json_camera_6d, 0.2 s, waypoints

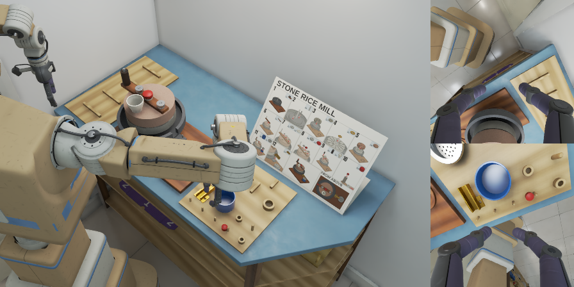R -18 160 1304, -19 66 73, 34 74 -58, 31, tips 0 -24 146, 0 24 147. L -539 -157 1407, 0 65 76, -30 -73 62, 50, tips 0 34 146, 0 -33 147. Base. Camera 1229, 0 -64 -77
{"right": {"position": [-0.018, 0.160, 1.304], "rotation": [0.920, -0.140, 0.367, 0.343, 0.740, -0.578], "gripper": 0.031, "thumb": [0.000, -0.024, 0.146], "index": [0.000, 0.024, 0.147]}, "left": {"position": [-0.539, -0.157, 1.407], "rotation": [-0.955, 0.227, -0.189, -0.296, -0.728, 0.618], "gripper": 0.050, "thumb": [0.000, 0.034, 0.146], "index": [0.000, -0.033, 0.147]}, "base": [0.000, 0.000, 0.000]}

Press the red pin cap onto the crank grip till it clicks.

{"right": {"position": [0.014, 0.202, 1.306], "rotation": [0.948, -0.064, 0.312, 0.252, 0.752, -0.610], "gripper": 0.032, "thumb": [0.000, -0.025, 0.146], "index": [0.000, 0.024, 0.147]}, "left": {"position": [-0.539, -0.158, 1.407], "rotation": [-0.955, 0.227, -0.189, -0.296, -0.728, 0.618], "gripper": 0.050, "thumb": [0.000, 0.034, 0.146], "index": [0.000, -0.033, 0.147]}, "base": [0.000, 0.000, 0.000]}
